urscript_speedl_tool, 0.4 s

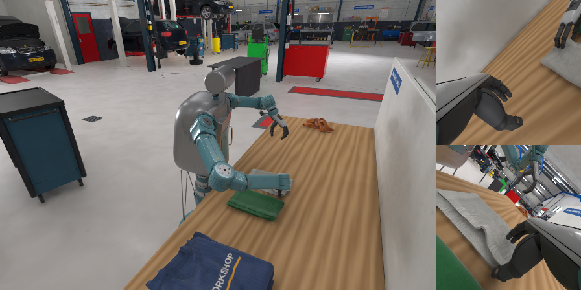R 311 789 1032, 11 95 28, 35 -31 88, 69, tips 15 5 124, 21 89 126, 4 89 125. L 351 641 1369, -12 99 6, -86 -13 48, 48, tips 15 -15 125, 21 -78 125, 4 -78 125. Base. Camera 1623, -1 45 89, 100 3 0

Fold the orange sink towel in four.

speedl(in_tool([-0.022, 0.040, 0.018, 0.00, 0.00, 0.00]), a=5) # right
rq_move(70) # right
set_thumb([0.000, 0.000, 0.000]) # right
set_index([0.000, 0.000, 0.000]) # right
set_middle([0.000, 0.000, 0.000]) # right
speedl(in_tool([0.000, 0.000, 0.000, 0.00, 0.00, 0.00]), a=5) # left
rq_move(129) # left
set_thumb([0.000, 0.000, 0.000]) # left
set_index([0.000, 0.000, 0.000]) # left
set_middle([0.000, 0.000, 0.000]) # left
set_base([0.000, 0.000, 0.000])
